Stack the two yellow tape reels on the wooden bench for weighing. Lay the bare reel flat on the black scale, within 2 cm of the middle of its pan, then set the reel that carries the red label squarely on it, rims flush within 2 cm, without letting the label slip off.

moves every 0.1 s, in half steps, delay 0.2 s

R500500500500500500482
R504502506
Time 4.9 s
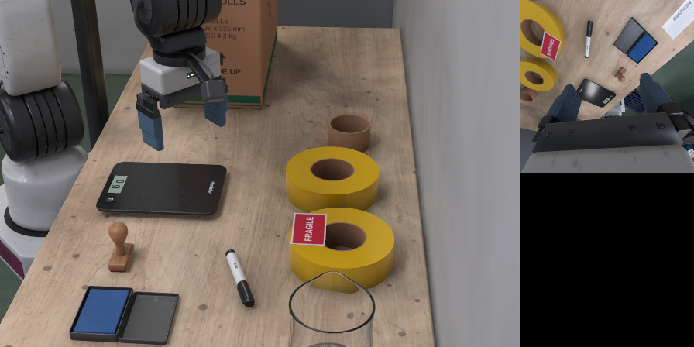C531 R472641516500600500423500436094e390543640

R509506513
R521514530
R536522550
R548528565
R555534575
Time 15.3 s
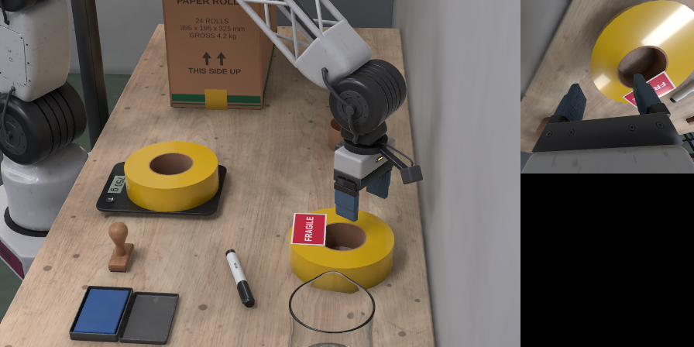C531 R539695550500600501435501424076e431557622

hold
R498512499
R498526499
R500544500
R500556500
R500558500
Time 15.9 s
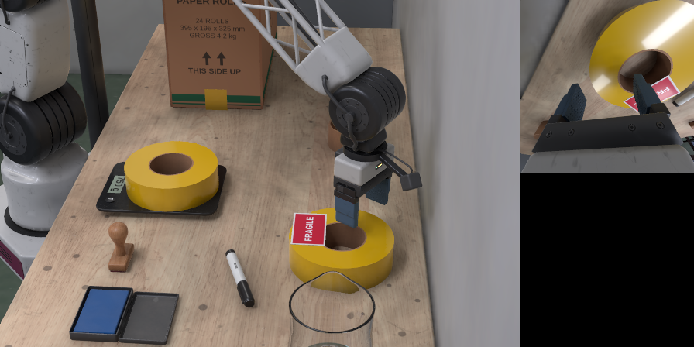C531 R539699550500600501435501424076e432558621

R500550500498500499460
R500534500498500499460
R500520500500500500460
R501508498
R500504500500500500460
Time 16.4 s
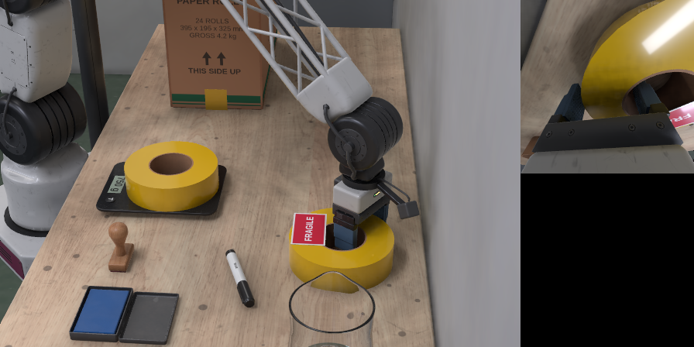C531 R539711550500600500435500424068e438562617

R500500500500500500460
R502500501500500500490
R502500501500500500490
R500500500500500500490
R500500500
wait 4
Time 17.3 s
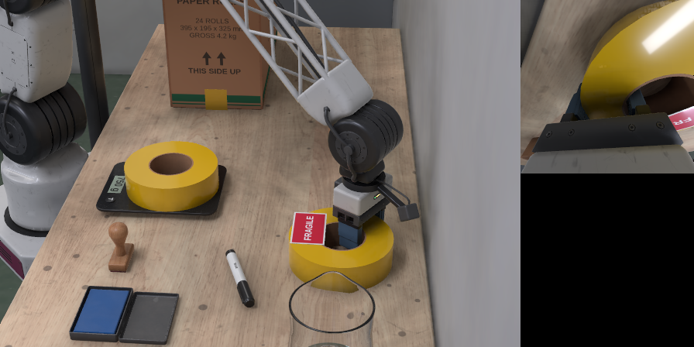C531 R539712550500600500435500424051e439562617

hold
R500492500
R500478500
R497456501
R494434504
R483414512
R467408522
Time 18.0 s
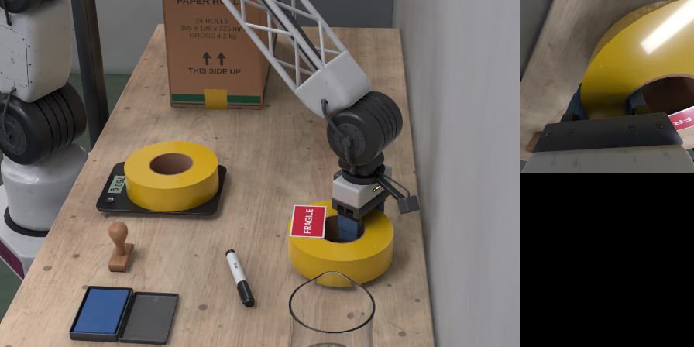C531 R538707550501600501435502424050e437561618

R447420537
R432442549
R421464558
R417480562e426468553
R414490563
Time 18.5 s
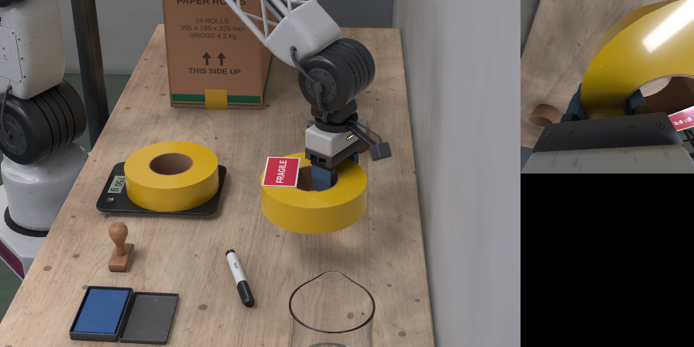C531 R526688559501600501435501424050e419552630

R412496562
R412496562
R414496563
R414496563
R412496562
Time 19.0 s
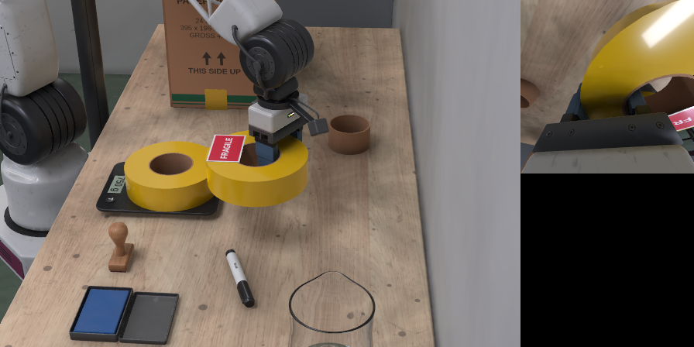C531 R503687576501600501435502424050e399546644

R412498562
R414498563
R418498560
R422500556
R435502547
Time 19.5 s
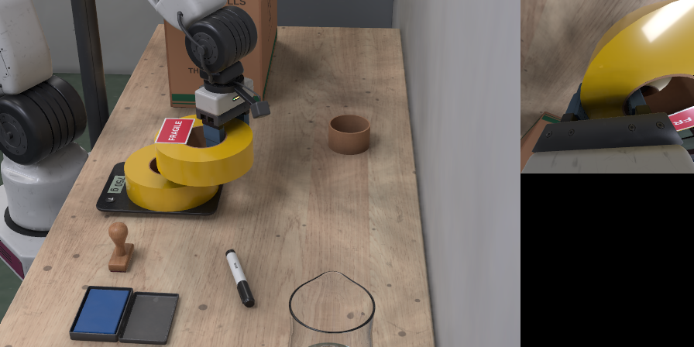C531 R480687592501600501435502424050e376544659

R450504536
R466504524
R481504513
R491502505
hold
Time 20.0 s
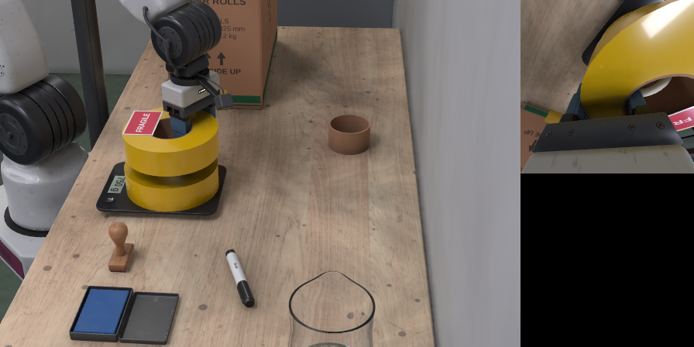C531 R466689602501600501435501424050e360546669

hold
R500496500496500503500
hold
hold
R501500498
R501508498
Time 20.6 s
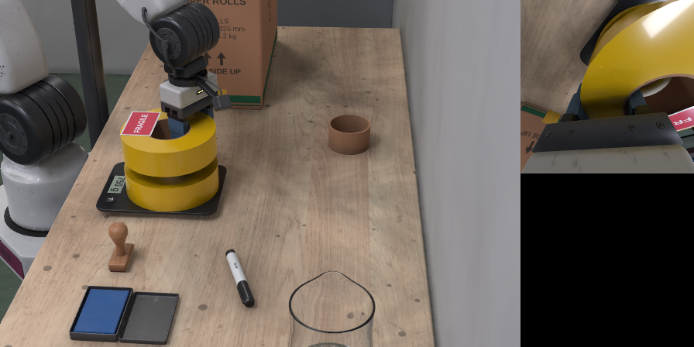C531 R465690602501600500435501424050e360546670

R500514500
R498516499496500503500
R498514499
R500516500500500500526
R500510500
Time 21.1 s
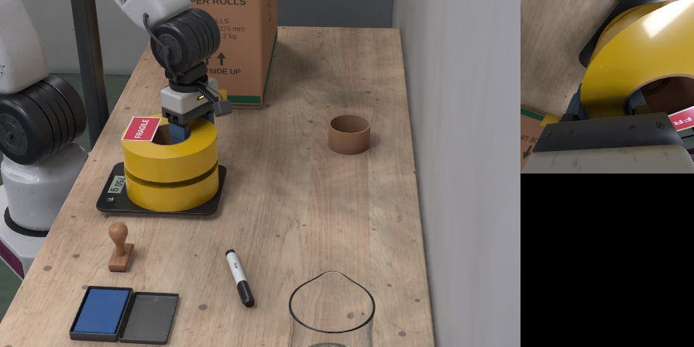C531 R465693602501600500435500424050e362546668

R500504500499500502500
hold
hold
hold
hold
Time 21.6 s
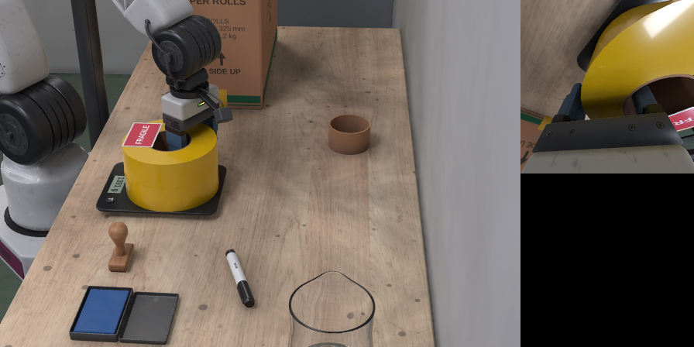C531 R466696602500600500435500424076e364546667

hold
R498490499
R498476499
R500452500
R500432500500500500518
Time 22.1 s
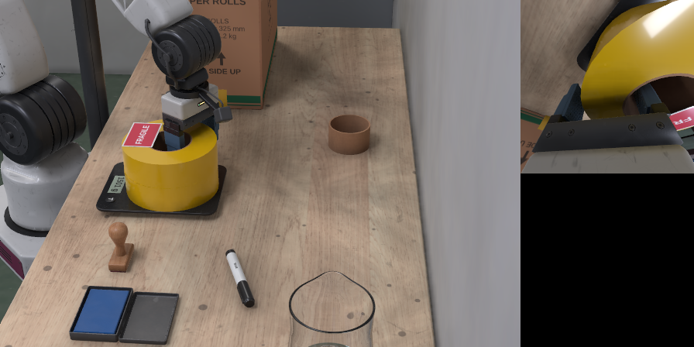C531 R465695602500600500435500424076e363546667

R500414500
R500406500
R500414500
R500430500
R500452500
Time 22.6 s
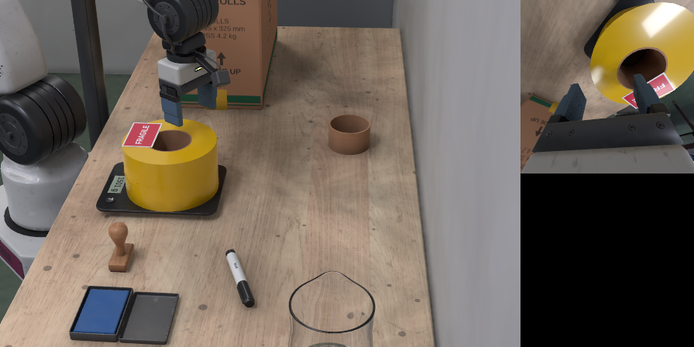C531 R465676602501600500435500424082e352546675

R500472500
R500488500
hold
hold
hold
